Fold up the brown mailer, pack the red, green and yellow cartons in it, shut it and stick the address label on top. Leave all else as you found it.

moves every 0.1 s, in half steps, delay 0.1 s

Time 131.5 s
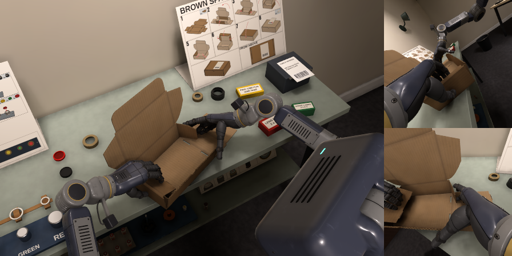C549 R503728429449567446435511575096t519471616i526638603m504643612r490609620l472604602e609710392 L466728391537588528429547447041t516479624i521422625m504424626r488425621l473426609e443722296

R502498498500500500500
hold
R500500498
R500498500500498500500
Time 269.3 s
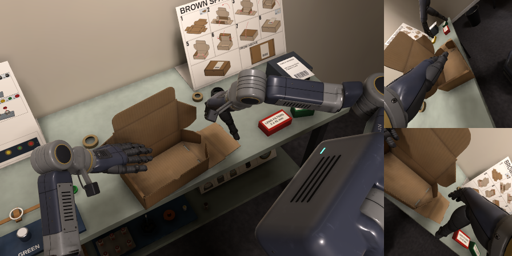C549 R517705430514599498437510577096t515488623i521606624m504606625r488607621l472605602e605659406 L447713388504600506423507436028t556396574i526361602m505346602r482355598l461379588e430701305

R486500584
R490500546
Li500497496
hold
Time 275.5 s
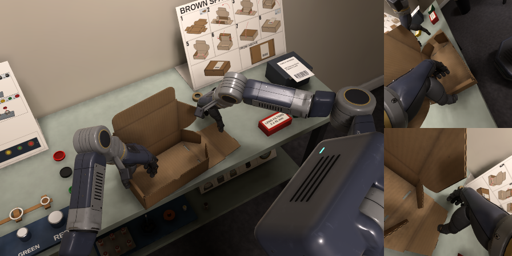C549 R511729452515599497441511580073t515503624i521591625m504591625r488592621l473590609e595673409 L457727396490599492421487440062t515491624i521414625m504414625r488414622l472412610e434699316

R501522496 L500536498l500499500
R502522498 L502532498
R503520496 L502526498
R507512491 L500524498
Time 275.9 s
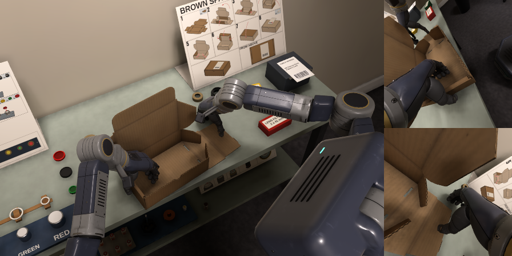C549 R511734451515599497441511580073t515503624i521591625m504591625r488592621l473590609e595675409 L457734396490599492421487440062t515492624i521415625m504414625r488414622l472411609e435702315

R508504487 L500528496
R507504491 L498528496
L496528497495502505500i500497501m500498501
Ri500498500
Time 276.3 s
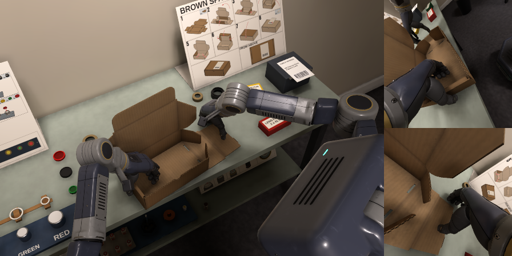C549 R512735449514599498441510580073t515503624i521592625m504591625r488592621l473590609e597676408 L458734396492599494421490440061t515492624i521417624m504416624r488414622l472412609e436704314

Lm500497501
R500504498 Li499496501
R508504487498504498500i500498500e508496499 L499526492495502507500m500496502
R517504476498506498500e516492498 L502526486493504507500i499495502
R521504471500508498500i501496501 L504528483493506507500
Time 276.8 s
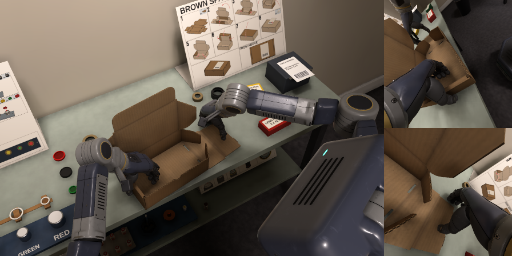C549 R513735448514599498442510581074t515503624i521593625m504591625r488592621l473590609e599675408 L458734396492600495420491441061t515492624i520416625m503416625r488414622l472412609e435704313

R522504469498508498500i501495501 L508528481493508507500m501496501
R522504467498506498500 L507528479493510507500i502495500
R520504467498506498500i501494501m501496500 L509530479491510507500i502495500
R520504465496508499500 L509530479491510507500m501498500
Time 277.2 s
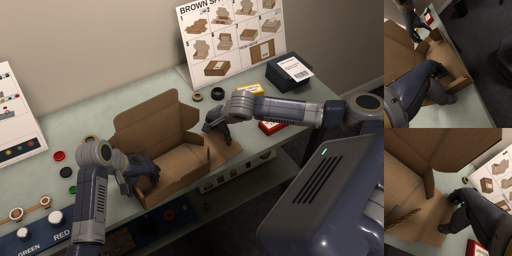C549 R518735442513599498447509584075t515503624i521593625m503593625r488592621l473590609e604676407 L459734394491600497417491445063t515492624i518415626m504413626r488414622l472412609e435705312

R520504465496506497500m501496500 L509528479491510507500i504496500e498500498
R520504465498506496500i501495500m500495500e516496496 L509528479491510507500i505496500
R518504467498506498500e514496496 L509528479491510507500i506496501m501499501
R511504478m500495500e508496499 Li506496501
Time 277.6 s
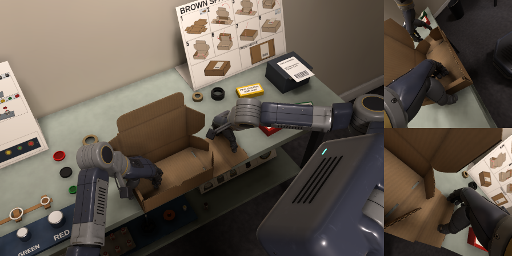C549 R522734436514599497451509587073t515503624i521591625m504592625r488592621l473591609e606675406 L460734392491600497415491448063t515492624i518414625m504413625r488414622l472412609e435705311

Li507496501m501500501
Li506496501
Li506496500
R500500496t500505500i500498500m500498500r500495500l500496501
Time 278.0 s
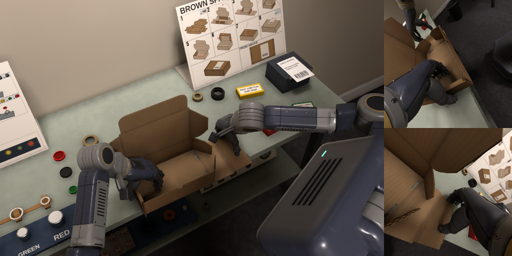C549 R523735434514599497453509588071t515503624i521588625m504590625r488592621l473591609e608675406 L460734391491600497414491450063t515492624i520414626m505414625r488414622l472412609e434705311

R498478500t500513500i500499500m500499500r500487500l500488501
R499450504t500513500m501500500r500487500 L501528492i505497501m499500501
R500424502t500512500m500501500r500488500 L499528492
R504410498t500510500r500490500l499494499e502452500 L499528494e505500505
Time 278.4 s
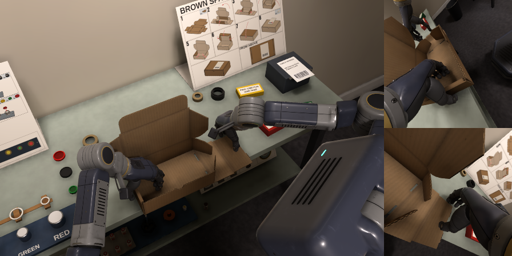C549 R523727434514599496453510587058t515515624i521587625m504589625r488579621l473579610e608670406 L460734391491600497414491450063t515492624i521414625m505414625r488414622l472412609e435705311

R505404495t500501500i500496500m500498500r500504500l500505499e502446500 Lm498500501e505496505
R503402494500502500500t501511498i500489500m500493500r500506500l500505500e496450499
R495404491500508500500t500502500i500492500m500493500r500496500l500496500e486448500
R483406490500514502500i500488500m500488500r500495500l500496500e472448502
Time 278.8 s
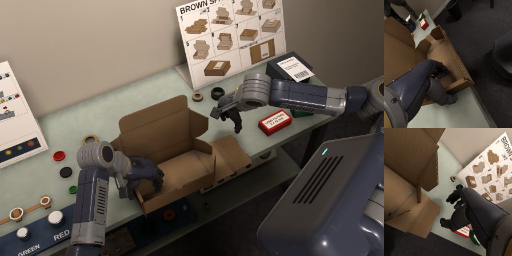C549 R524708433514599496453510588049t515521624i521583625m504587625r488579621l473581609e608661406 L460734392491600497414491450062t515492624i522415625m505415625r488414622l472412609e435704311

R470406490502522504500t499499501i500495500m500488500r500495500e458448503
R463414491505528505500i500495500m500488500r500497500l500497500e444458505
R457438491505530505500i500496500m500495500e436472506 Lm498499500
R455466492505534505500t501507498i500495499m500498499e434478504 Li503495500
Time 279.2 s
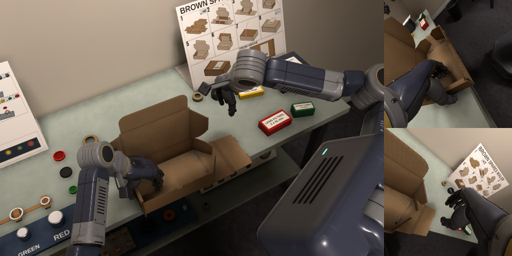C549 R519688431510599496467507594034t515524624i521573625m504573626r488573621l473576609e600651406 L460734392491600497414491450062t515492624i522415626m504415625r488414622l472412609e435704311

R451490494505536507500t502521494i500489498m500496498e434484502
R449508494505538507500t500499500i500500501m500499500
R451514494505538507500i500503501 Lm500499501
R453514494505536507500i500505501
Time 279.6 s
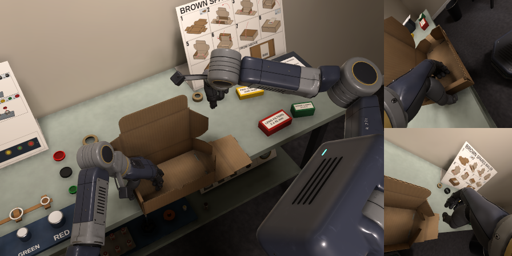C549 R508684430504600497494503600015t516536621i521565624m504569624r488571621l473573610e585647407 L460734392491600496414491450063t515492624i522414625m503415625r488414622l472412609e435705312

R471508496502522504500 Li502496501
R492502499502508502500 Lm501499501
hold
hold
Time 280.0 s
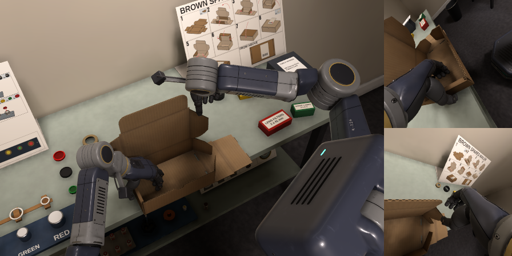C549 R501686429500600500512500599030t515524624i521570625m504570625r488571621l473573610e576648406 L460734392491600497414491450063t515492624i522414625m503414625r488414622l472412609e435705311

hold
hold
R500514500 Li501496501m501499501
R500528500
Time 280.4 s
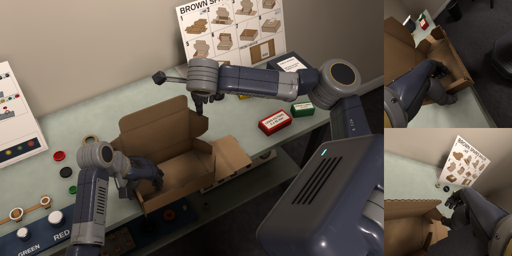C549 R501687429500600500512500599030t515524624i521570625m504570625r488571621l473573610e576648407 L460734392491600497414491450063t515492624i522414626m503414625r488414622l472412609e435705311

R500532500
R500532498e498508502 Li501496500
R500532498 Lm501499500
R500530500
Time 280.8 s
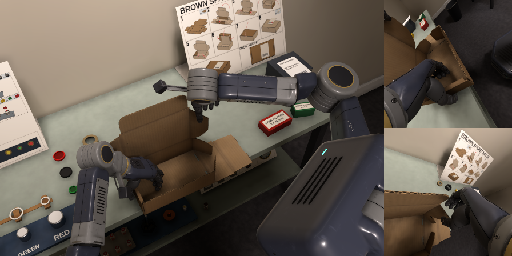C549 R501694429500600500512500599030t515524624i521570625m504570625r488571621l473573610e576651407 L460734392491600496414491450063t515492624i521414626m504414625r488414622l472412609e435704311

R500518500
R500506500
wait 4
R500500502
hold
R502500502 Li501497500
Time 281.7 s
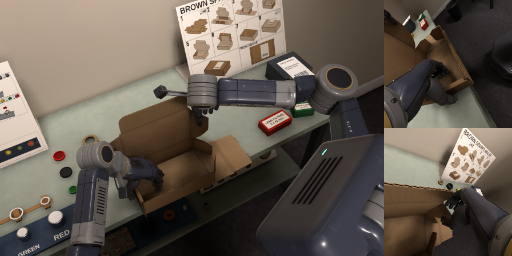C549 R501697429500600500512500599030t515524624i521570625m504570625r488571621l473573610e576653408 L460734392491600496414491450063t515492624i521414625m504414625r488414622l472412609e435704311

hold
R500500500
hold
Rt500505500i500495500m500495500r500495500l500496500
hold
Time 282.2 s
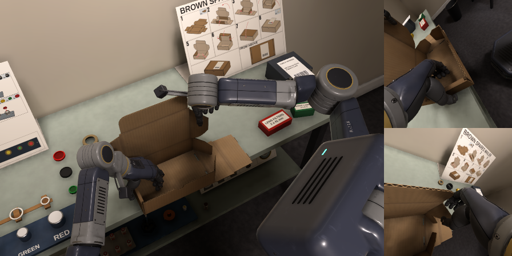C549 R501697429500600500512500599029t515525624i521569625m504569625r488570622l473572610e576653408 L460734392491600496414491450063t515492624i521414625m504415625r488414622l472412609e435705311

Ri500495500m500495500r500495500l500495500
Rt500504500i500495500m500495500r500495500l500495500
Ri500495500m500495500r500495500l500494500
Rt500503500i500495500m500495500r500495500l500494500 Li500497501
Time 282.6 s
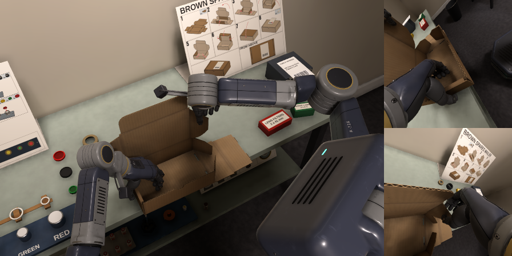C549 R501697429500600500512500599018t515530624i521563626m504563625r488564622l473566610e576653408 L460734392491600496414491450063t515492624i521414625m504415625r488414622l472412609e435705311

Rt500503500i500495500m500495500r500495500l500494500 Lm501499501
Rt500504500i500495500m500495500r500495500l500494500
Rt500504500i500494500m500495500r500495500l500494500
Rt500504500i500494500m500495500r500495500l500494500
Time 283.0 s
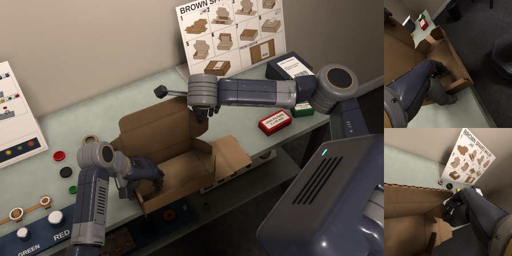C549 R501697429500600500512500599006t515535624i521556626m504556625r488557622l473558610e576653408 L460734392491600496414491451062t515492624i521415625m504415625r488414622l472412609e435705311

Rt500504500i500494500m500495500r500495500l500495499 Li501496501m500498501
Rt500504500m500496500r500496500
Rt501506498i500495498m500499499r500493500l500495500
Rt502520492i499488495m500496497r500495500
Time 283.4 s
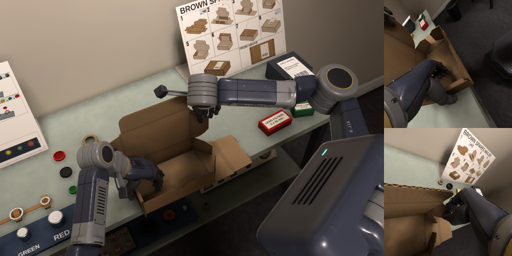C549 R501697429500600500512500599000t515537625i521552626m504551626r488551622l472552609e576653408 L460734391491600496414491451063t515492624i520415626m504415625r488414622l472412609e435704311

Rt504532484i498482491m500493495 Li502496501
Rt504534481i498479489m501491495
Rt504534482i497478489m501490495r501494497
hold
R500500504500490500500t504532483i498477489 Li502496500
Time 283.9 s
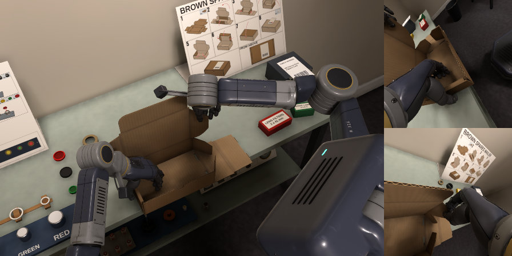C549 R501697429500600500512500599000t516540623i521552626m504551625r488548622l473549610e576653408 L460734391492600496414491451063t515492624i521415626m504414626r488414622l472412609e435704311

R501500512500476500500t504533482r501497498
R502500516498466500500
R502500516498462500500 Li502497500
R502500514500462500500e534506502 Lm499499500
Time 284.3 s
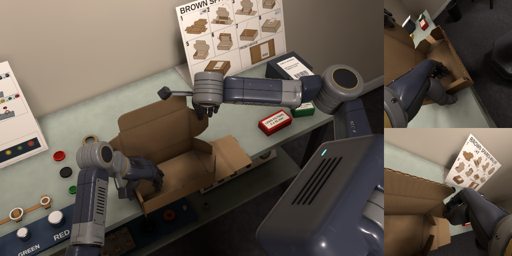C549 R501697431500600499492501600000t516540623i520552626m504551624r488546621l473549610e583654409 L460734391492600496414491451063t515492624i521414626m504414626r488414622l472412609e435704311

R500500514500464500500e530502500
R500500512500464500500
R500500512500462500500
R498500512500462500500t503533483i498476488r500498499
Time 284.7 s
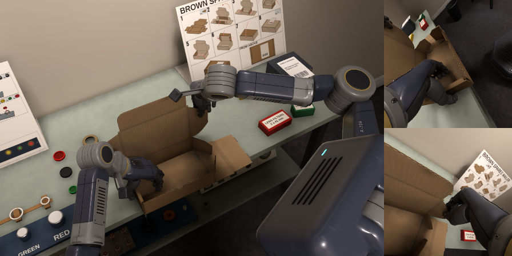C549 R500697433500600499468501595000t516540623i520552626m504550624r488546621l473549610e588655409 L460734391492600496414491451063t515492624i521414625m504414625r488414622l472412609e435705311

R498500512500462500500
R495500511500462500500 Li503497500
R493500509500462500500e514516500
R493500509500462500500e510516501 Lm499499501
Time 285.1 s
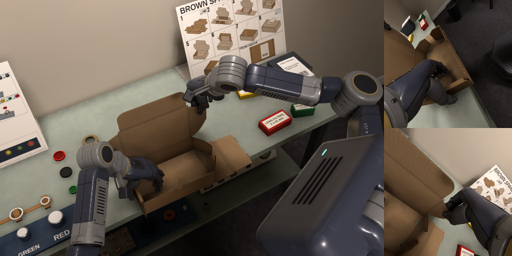C549 R500697436500600500442501581000t516540624i522552626m504550625r488545620l473549610e593660409 L460734391491600496414491451063t515492624i521414625m504414625r488414622l472412609e435705311

R493500507500462500500e506518501
R491500507500462502500e504518500 Li503497501
R491500505500462502500
R491500505500464500500
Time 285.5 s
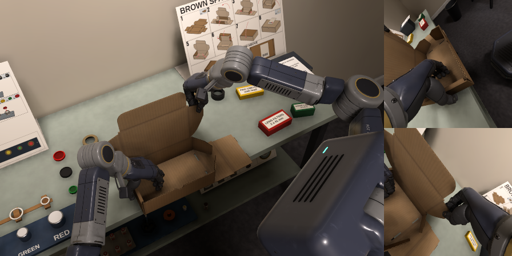C549 R498697438500600500421500561000t516540624i522552626m504550625r488545620l473549610e595663409 L460734392491600496414491451062t515492624i521415625m504415625r488414622l472412609e435705312

R489500505500464500500
R488500503500462500500 Li503496501m499498501
R488500501500462500500
R488500501500462500500t502533482i497476487m501491495r501499500e476504503 L497528492493502507500m499497501
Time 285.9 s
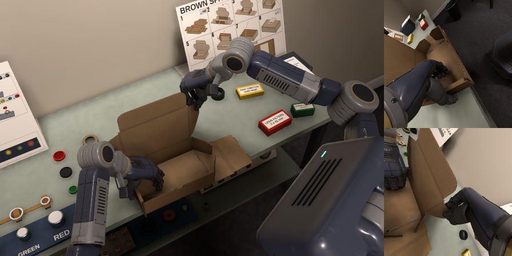C549 R496697439500600500406500533000t516540624i522552626m504551625r488545620l473549610e591668409 L460734392491600496414490451062t515492624i521415625m504415625r488414622l472412609e434705312

R488500500500462500500
R488500500500462500500 L499528492
R486500500500462500500 Li502497501
R486500498500464498500
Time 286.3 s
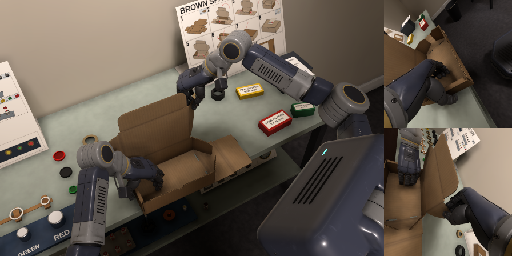C549 R494697439500600499400500508000t516540624i521552626m503550625r488546621l473549610e587669410 L460734392491600496413491451063t515492624i521414625m504414625r488414622l472412609e435705312

R488500498502464498500
R487500496502462500500 Lm499497501
R487500496500462500500
R487500496500462500500
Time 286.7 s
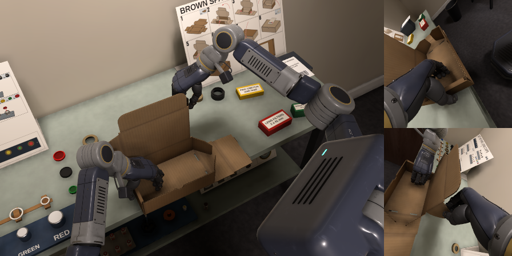C549 R492697439500600500402500480000t516540624i521552626m503550625r488546621l473549610e578669409 L460734392492600496413491451063t515492624i521414626m504414625r488414622l472412609e435705312

R487500494500462500500 Lm500497501
R489500495500472498500
R494500497500488498500
hold
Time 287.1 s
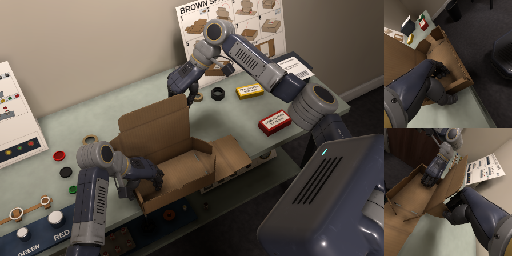C549 R489697439500600499411499454000t515539624i521552626m503550625r488547621l473549610e567667408 L460734392492600496413491451063t515492624i521414626m504414625r488414622l472412609e435705312

hold
R502500500502516498500e523498505
R506500501502530498500
R510500501500536500500 Lm500498501
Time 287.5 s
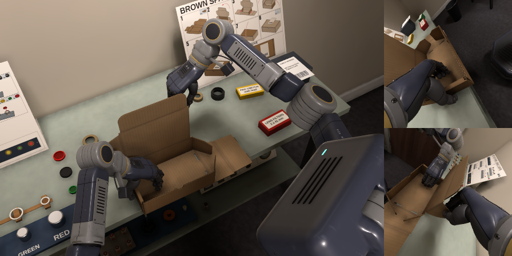C549 R490697439500600500408500461000t515539624i521551626m503551625r488547622l473549610e572667409 L460734392492600496413491451063t515492624i521414626m504414625r488414622l472412609e435704311

R510500503498536500500
R508500501500536500500
R508500501500536500500
R510500501500536500500
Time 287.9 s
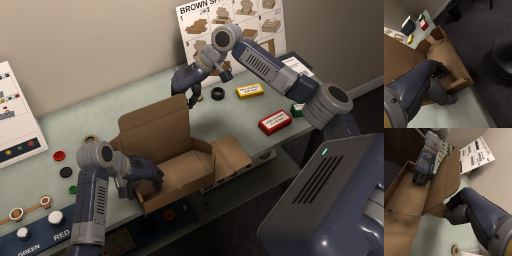C549 R492697439500600500401500487000t515539624i521551626m503551625r488547622l473549610e582670410 L460734392492600496413491451063t515492624i521414626m504414626r488414622l472412609e435704311

R510500499500536500500e532494502
R510500499500536500500e532492500
R510500499500536500500e528488500 Li502497500
R508500499500536500500
